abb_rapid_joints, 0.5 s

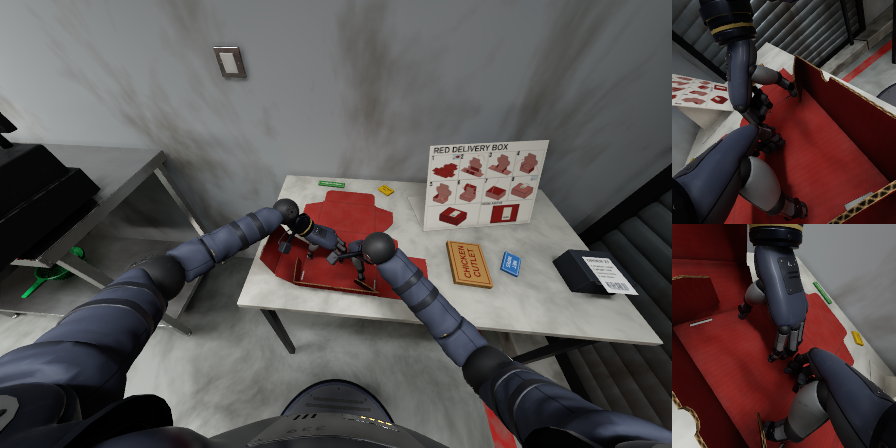R joints 23 12 -42 102 12 -86 28, 486 -36 31, -14 -5 -99, 95 28 -14, 51, tips 15 2 124, 15 92 126, 6 44 74, -10 40 66, -21 39 60. L joints 51 28 -67 74 89 -61 -61, 528 63 17, 2 -2 -100, 5 100 -1, 85, tips 15 3 125, 21 -98 126, 4 -96 125, -12 -98 121, -27 -95 107. Torso joints 738. Base. Camera 122 6 648, 66 4 -75, 6 -100 0
T_ROB_R: MoveAbsJ [23.2,12.1,-41.9,102.1,11.6,-85.5,27.9], vmax, fine, tool0;
T_ROB_R: g_MoveTo 50.7;
T_ROB_R: Set_thumb [14.8,1.9,123.8];
T_ROB_R: Set_index [15.4,91.5,125.7];
T_ROB_R: Set_middle [5.9,43.7,74.5];
T_ROB_R: Set_ring [-9.6,40.1,66.2];
T_ROB_R: Set_little [-21.4,39.3,59.6];
T_ROB_L: MoveAbsJ [50.9,27.5,-66.9,74.4,88.8,-61.0,-61.5], vmax, fine, tool0;
T_ROB_L: g_MoveTo 85.0;
T_ROB_L: Set_thumb [15.1,3.2,124.6];
T_ROB_L: Set_index [20.8,-97.6,125.6];
T_ROB_L: Set_middle [4.1,-96.2,125.3];
T_ROB_L: Set_ring [-12.2,-97.6,121.5];
T_ROB_L: Set_little [-27.0,-95.3,106.8];
Set_torso [738.4];
Set_base [0.0,0.0,0.0];

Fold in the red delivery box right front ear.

T_ROB_R: MoveAbsJ [23.9,11.5,-42.8,101.4,12.8,-86.6,28.0], vmax, fine, tool0;
T_ROB_R: g_MoveTo 51.3;
T_ROB_R: Set_thumb [16.8,0.8,124.8];
T_ROB_R: Set_index [15.4,91.7,125.7];
T_ROB_R: Set_middle [5.9,43.7,74.6];
T_ROB_R: Set_ring [-9.6,40.1,66.3];
T_ROB_R: Set_little [-21.2,38.8,58.9];
T_ROB_L: MoveAbsJ [50.6,25.8,-68.1,71.2,88.0,-61.2,-62.3], vmax, fine, tool0;
T_ROB_L: g_MoveTo 90.4;
T_ROB_L: Set_thumb [12.2,1.2,124.6];
T_ROB_L: Set_index [20.9,-97.7,125.6];
T_ROB_L: Set_middle [1.1,-110.0,125.5];
T_ROB_L: Set_ring [-12.2,-97.4,121.5];
T_ROB_L: Set_little [-27.7,-98.0,105.1];
Set_torso [737.2];
